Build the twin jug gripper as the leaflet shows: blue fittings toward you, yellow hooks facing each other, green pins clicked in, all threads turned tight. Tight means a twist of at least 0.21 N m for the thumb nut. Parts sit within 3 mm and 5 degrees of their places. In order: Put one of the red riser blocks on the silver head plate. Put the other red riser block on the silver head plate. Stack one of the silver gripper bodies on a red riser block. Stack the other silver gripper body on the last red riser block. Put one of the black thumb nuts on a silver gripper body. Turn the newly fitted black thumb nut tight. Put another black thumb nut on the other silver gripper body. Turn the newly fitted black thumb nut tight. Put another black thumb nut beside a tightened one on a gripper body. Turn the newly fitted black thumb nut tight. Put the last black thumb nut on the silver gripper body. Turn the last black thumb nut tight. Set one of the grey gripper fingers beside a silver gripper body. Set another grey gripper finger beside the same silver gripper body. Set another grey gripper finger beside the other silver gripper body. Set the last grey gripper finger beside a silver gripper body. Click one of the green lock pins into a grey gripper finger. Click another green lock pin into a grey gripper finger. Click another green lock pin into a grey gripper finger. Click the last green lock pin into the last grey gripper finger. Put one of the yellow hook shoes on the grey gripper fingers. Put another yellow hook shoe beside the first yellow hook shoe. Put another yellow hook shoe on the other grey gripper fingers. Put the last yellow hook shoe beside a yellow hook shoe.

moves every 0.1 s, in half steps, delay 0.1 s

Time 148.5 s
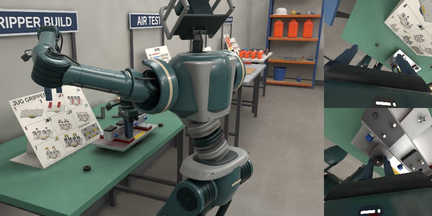C516 R467626587500600500457500590027e520566640 L408567532500600500498500600110e429532463

R496500503501618498500
R496500503501618498500
R496500503501620498500
R496500504502620496500
R496500504502620496500
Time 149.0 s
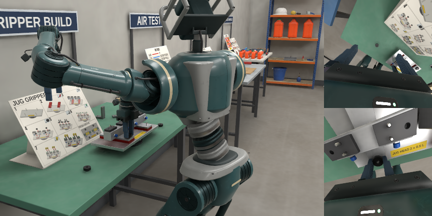C516 R467626586499600500549501587027e521570640 L408567532500600500498500600110e429532463

R498500504501614498500
R500500500500574500500
R501500498501530498500
hold
hold
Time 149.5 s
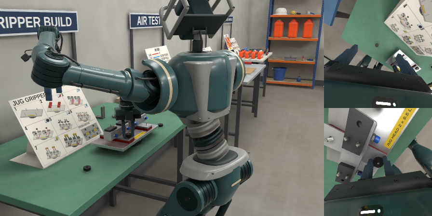C516 R466626587500600500596500529028e522573639 L408567532500600500498500600110e429532463

R499500497500538500500
R499500497500570500500
R498500499500554500500
R497500501500524500500
hold
